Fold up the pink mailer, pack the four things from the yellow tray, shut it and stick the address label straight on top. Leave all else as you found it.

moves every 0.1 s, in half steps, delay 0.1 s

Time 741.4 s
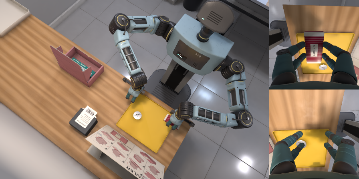C567 R526779353500600502557499582057t518463631i519537631m481536631r481464631e499707422 L585776317499600499445499416042t519529630i519471631m481471631r481529631e660735312

R539542379 L632466513501502497500
R534534398 L610472511
R522522436 L569482509
R510510472496500502500
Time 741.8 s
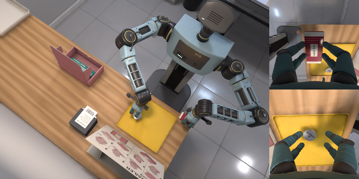C567 R533786334501600502556498583057t518463631i519537631m481536631r481464631e509712404 L606771319499600499444499417042t519529630i519471631m481471631r481529631e680732316

hold
hold
hold
hold
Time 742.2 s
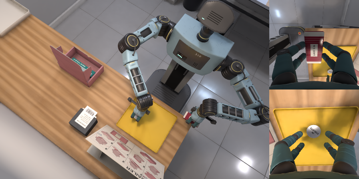C567 R534788330500600500556500583057t518463631i519537631m481536631r481464631e512713401 L609770319500600500444500417042t519529630i519471631m481471631r481529631e684732317

hold
R499498503
R497498503
L500498504
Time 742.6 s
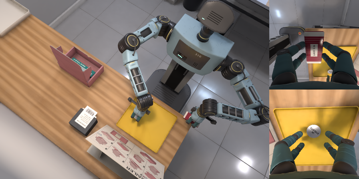C567 R534788330500600500556500583057t518463631i519537631m481536631r481464631e512713401 L609770319500600500444500417042t519529630i519471631m481471631r481529631e684732317

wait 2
L499498503
hold
R500504504
R498534505
R496562506
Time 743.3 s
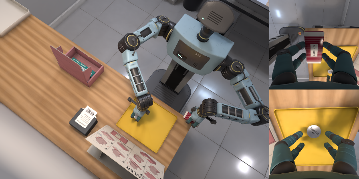C567 R534788330500600500556500583057t518463631i519537631m481536631r481464631e512713401 L609770320500600500444500417042t519529630i519471631m481471631r481529631e683732317

R495566504
R497546503
R499526503
R501516502
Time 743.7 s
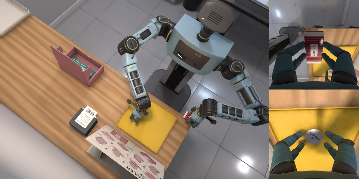C567 R533797330500600500556500583057t518463631i519537631m481536631r481464631e511718400 L609770320500600500444500417042t519529630i519471631m481471631r481529631e683732317

R501514502
R499514503
R499510503
hold
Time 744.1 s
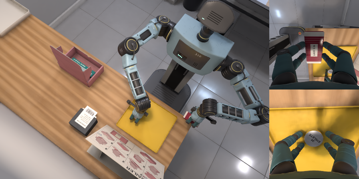C567 R533800330500600500556500583057t518463631i519537631m481536631r481464631e512719399 L609770320500600500444500417042t519529630i519471631m481471631r481529631e683732317

hold
hold
Rt500506500i500494500m500494500r500506500
Rt500512500i500488500m500488500r500512500
Rt500512500i500488500m500488500r500512500
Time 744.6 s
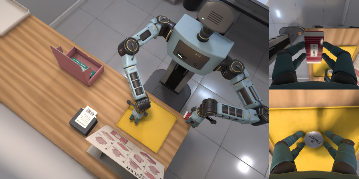C567 R533800330500600500556500583056t518464631i519536631m481536631r481464631e512719399 L609770320500600500444500417042t519529630i519471631m481471631r481529631e683732317

Rt500511500i500488500m500488500r500512500
Rt500502500i500495499m500495499r500505499
Rt500505498i500490497m500490497r500510497
Rt500509497i500484495m500484495r500516495
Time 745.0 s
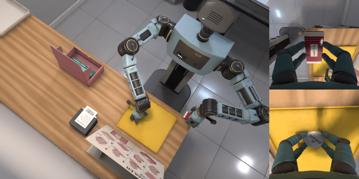C567 R533800330500600500556500583038t519473631i519527631m481527631r481473632e512719399 L609770320500600500444500417042t519529630i519471631m481471631r481529631e683732317

Rt500510497
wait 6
R501496502
R501486502
R501470502
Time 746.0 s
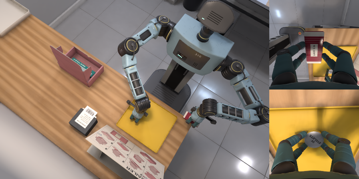C567 R533800330500600500556500583035t519474630i519526631m481526631r481474631e512719399 L609770320500600500444500417042t519529630i519471631m481471631r481529631e683732317

R499450503
R500434504
R500424504
R500422509
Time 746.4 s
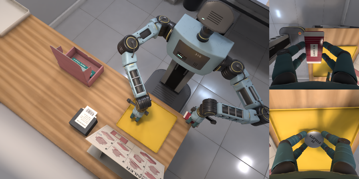C567 R533792330500600500556500583035t519474630i519526631m481526631r481474631e511716401 L609770320500600500444500417042t519529630i519471631m481471631r481529631e683732317

R489432540
R481448578
R473458608e448460592
R469464620
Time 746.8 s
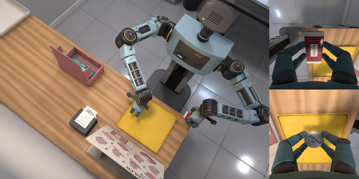C567 R531782337500600499556501583035t519474630i519526631m481526631r481474631e508710406 L609770319500600500444500417042t519529630i519471631m481471631r481529631e683732317

R469466625
R471466624
R469466625
R469466625
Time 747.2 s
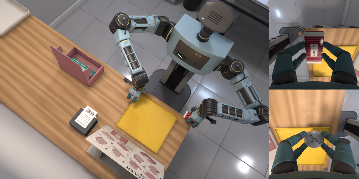C567 R526776357500600499556501583035t519474630i519526631m481526631r481474631e499705425 L609770320500600500444500417042t519529630i519471631m481471631r481529631e683732317

R469466625
R472468617
R480478585
hold
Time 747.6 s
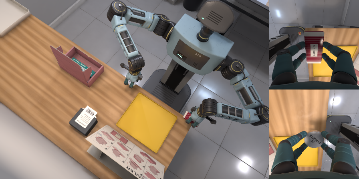C567 R521770376500600498556501583035t519474630i519526631m481526631r481474631e495707446 L609770320500600500444500417042t519529630i519471631m481471631r481529631e683732317

hold
hold
hold
hold
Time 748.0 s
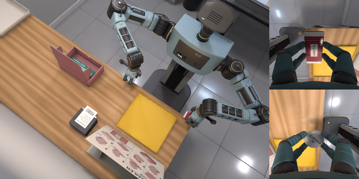C567 R520770379500600500556500583035t519474630i519526631m481526631r481474631e494708452 L609770320500600500444500417042t519529630i519471631m481471631r481529631e683732317

R502498504 B500498500
B500493500
B500485500
B500476500
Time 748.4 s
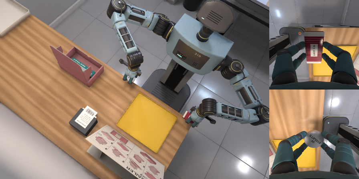C567 R519770380500600500556500583035t519474630i519526631m481526631r481474631e493708452 L608770320500600500444500417042t519529630i519471631m481471631r481529631e682732318

B500468500
B500461500
B500454500
B501447500
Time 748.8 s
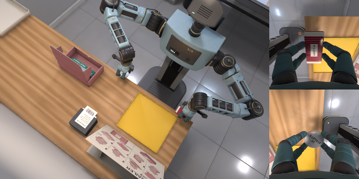C567 R507770388500600500556500583035t519474630i519526631m481526631r481474631e483708459 L596770328500600500444500417042t519529630i519471631m481471631r481529631e672732325

B501441500
B500436501
B500432501
B500429500
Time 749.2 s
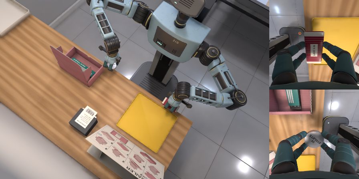C567 R487770402500600500556500583035t519474630i519526631m481526631r481474631e464708472 L576770342500600500444500417042t519529630i519471631m481471631r481529631e653732338

B501427500
B501425500
B501425500
B500425500
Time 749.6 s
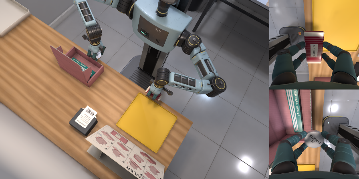C567 R462770419500600500556500583035t519474630i519526631m481526631r481474631e439708489 L551770359500600500444500417042t519529630i519471631m481471631r481529631e629732355

B500427500
B500429500
B500433500
B500437501
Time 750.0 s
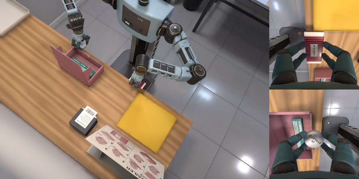C567 R437770436500600500556500583035t519474630i519526631m481526631r481474631e414708506 L526770376500600500444500417042t519529630i519471631m481471631r481529631e604732372

B500442501
B501447500
B501454500
B500461500
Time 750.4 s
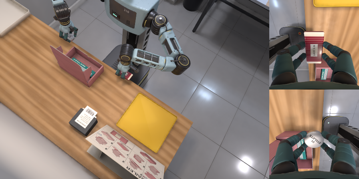C567 R418770449500600500556500583035t519474630i519526631m481526631r481474631e394708519 L507770389500600500444500417042t519529630i519471631m481471631r481529631e584732386

B500469500
B500476500
B500485500
B500493500
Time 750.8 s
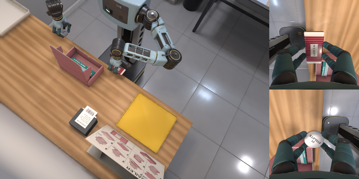C567 R408770456500600500556500583035t519474630i519526631m481526631r481474631e383708527 L497770396500600500444500417042t519529630i519471631m481471631r481529631e572732393

hold
hold
hold
hold
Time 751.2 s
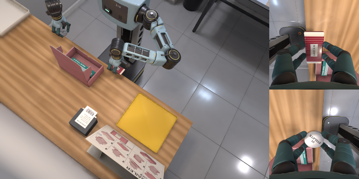C567 R407770456500600500556500583035t519474630i519526631m481526631r481474631e381708528 L497770396500600500444500417042t519529630i519471631m481471631r481529631e571732394

hold
L465502524
L430508545
L399510563
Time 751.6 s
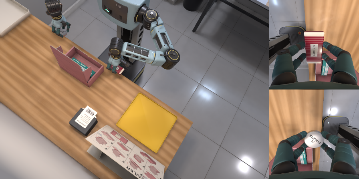C567 R407770456500600500556500583035t519474630i519526631m481526631r481474631e381708528 L494770398500600500444500417042t519529630i519471631m481471631r481529631e570732394

L389512570
L388512573e367502485
L388512574e373486494
L389510572e377482503
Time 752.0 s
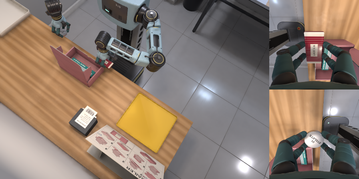C567 R407770456500600500556500583035t519474630i519526631m481526631r481474631e381708528 L476772409501600500444501417042t519529630i519471631m481471631r481529631e550734389

L389510570e377486514
L385514561e377494523
L384518550
L380522530
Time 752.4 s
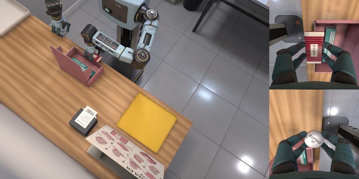C567 R407770456500600500556500583035t519474630i519526631m481526631r481474631e381707528 L457774419501600500444501417042t519529630i519471631m481471631r481529631e529731391

L378524511
Rt499508498i501486496m501485496r501515495 L394542476
Ri501486496m501485496r501515495 L416560447
Ri501486496m501485496r501515496 L451574447
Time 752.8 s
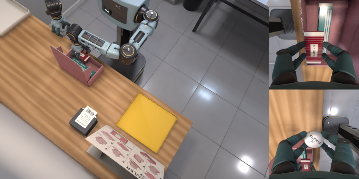C567 R407770456500600500556500583035t519474630i519526631m481526631r481474631e381709528 L438779420502600500444501417042t519529630i519471631m481471631r481529631e511732397

Ri501486496m501485496r501515496 L478578464
L495564485
L503544497
L504528498
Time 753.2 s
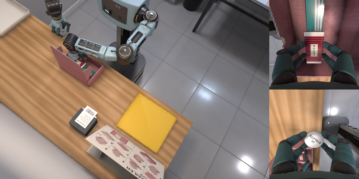C567 R407770456500600500556500583035t518474630i519526631m481526631r481474631e381709528 L433791414501600500444501417042t519529630i519471631m481471631r481529631e508736400

L504522500
hold
hold
hold
